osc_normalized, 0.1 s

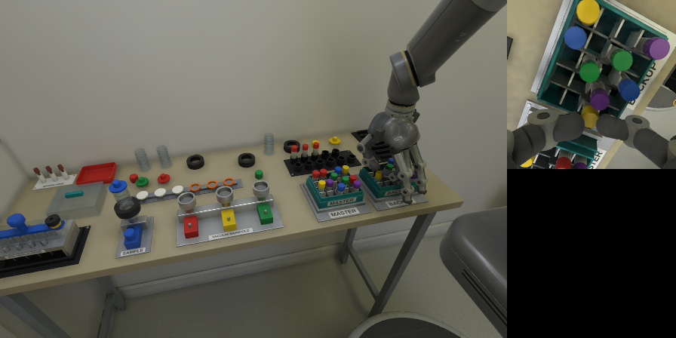R 408 123 66, -2 0 -100, -92 -40 2, 10, tips 0 -19 158, 30 100 174, 0 15 161, -30 100 174. Base. Camera -103 547 554, 77 -12 -62, -18 -98 -4

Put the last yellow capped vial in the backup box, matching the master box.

[0.000, 0.000, 0.000, 0.000, 0.000, 0.000, 1.00, 0.000, -0.015, 0.008, 0.000, 0.000, 0.000, 0.000, 0.016, 0.009, 0.000, 0.000, 0.000, 0.000, 0.000, 0.000]
